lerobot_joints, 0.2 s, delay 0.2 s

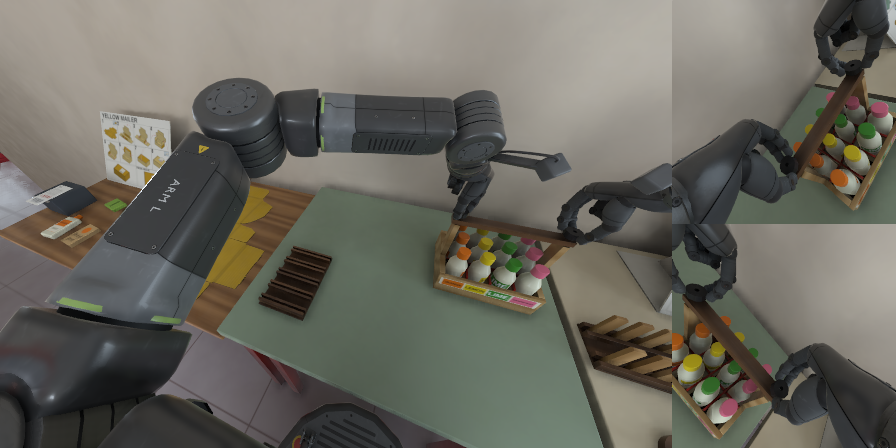R joints 109 61 -94 98 86 -64 22, 543 -290 198, 0 -1 -100, 95 30 -1, 21, tips 13 29 125, 24 66 126, 7 66 126, -10 40 64, -21 39 57. L joints 112 8 -98 82 80 -64 55, 540 -88 199, 0 0 -100, -91 41 0, 22, tips 15 -29 124, 24 -66 126, 6 -65 125, -9 -40 65, -21 -39 58. Torso joints 270. Base. Camera 101 29 514, 67 27 -69, 35 -94 -2
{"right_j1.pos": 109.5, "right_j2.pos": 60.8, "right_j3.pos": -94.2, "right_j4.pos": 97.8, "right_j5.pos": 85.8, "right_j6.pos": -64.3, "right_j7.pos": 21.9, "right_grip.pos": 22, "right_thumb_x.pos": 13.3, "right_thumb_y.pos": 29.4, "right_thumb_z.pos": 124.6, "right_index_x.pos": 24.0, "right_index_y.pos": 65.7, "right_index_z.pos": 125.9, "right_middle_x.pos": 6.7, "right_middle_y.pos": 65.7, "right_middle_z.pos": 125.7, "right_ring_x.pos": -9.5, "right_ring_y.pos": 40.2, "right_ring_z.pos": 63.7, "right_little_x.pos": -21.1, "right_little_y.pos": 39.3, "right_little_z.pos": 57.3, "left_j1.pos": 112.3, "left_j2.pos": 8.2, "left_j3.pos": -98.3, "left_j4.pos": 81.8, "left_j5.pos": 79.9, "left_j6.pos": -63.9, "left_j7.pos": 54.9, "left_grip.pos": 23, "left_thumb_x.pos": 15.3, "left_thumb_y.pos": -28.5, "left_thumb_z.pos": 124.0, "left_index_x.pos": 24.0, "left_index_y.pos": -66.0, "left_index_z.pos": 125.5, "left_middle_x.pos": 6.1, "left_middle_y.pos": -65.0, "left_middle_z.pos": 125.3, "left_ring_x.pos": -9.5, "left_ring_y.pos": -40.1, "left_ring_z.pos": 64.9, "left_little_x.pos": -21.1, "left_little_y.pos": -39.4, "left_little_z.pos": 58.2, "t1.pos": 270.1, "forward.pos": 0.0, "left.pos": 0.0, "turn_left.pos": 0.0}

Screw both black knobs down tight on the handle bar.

{"right_j1.pos": 113.9, "right_j2.pos": 52.9, "right_j3.pos": -99.6, "right_j4.pos": 102.4, "right_j5.pos": 67.7, "right_j6.pos": -84.0, "right_j7.pos": 74.9, "right_grip.pos": 6, "right_thumb_x.pos": 16.0, "right_thumb_y.pos": 37.2, "right_thumb_z.pos": 122.8, "right_index_x.pos": 23.0, "right_index_y.pos": 60.2, "right_index_z.pos": 124.8, "right_middle_x.pos": 6.2, "right_middle_y.pos": 62.2, "right_middle_z.pos": 124.7, "right_ring_x.pos": -9.5, "right_ring_y.pos": 40.1, "right_ring_z.pos": 60.8, "right_little_x.pos": -21.2, "right_little_y.pos": 39.8, "right_little_z.pos": 54.2, "left_j1.pos": 102.4, "left_j2.pos": 10.7, "left_j3.pos": -85.9, "left_j4.pos": 70.6, "left_j5.pos": 101.2, "left_j6.pos": -61.6, "left_j7.pos": -7.7, "left_grip.pos": 7, "left_thumb_x.pos": 15.4, "left_thumb_y.pos": -32.2, "left_thumb_z.pos": 122.9, "left_index_x.pos": 22.9, "left_index_y.pos": -61.8, "left_index_z.pos": 124.6, "left_middle_x.pos": 6.2, "left_middle_y.pos": -63.0, "left_middle_z.pos": 124.3, "left_ring_x.pos": -9.4, "left_ring_y.pos": -40.1, "left_ring_z.pos": 60.9, "left_little_x.pos": -21.2, "left_little_y.pos": -39.9, "left_little_z.pos": 54.6, "t1.pos": 268.7, "forward.pos": -0.1, "left.pos": -0.1, "turn_left.pos": 0.0}
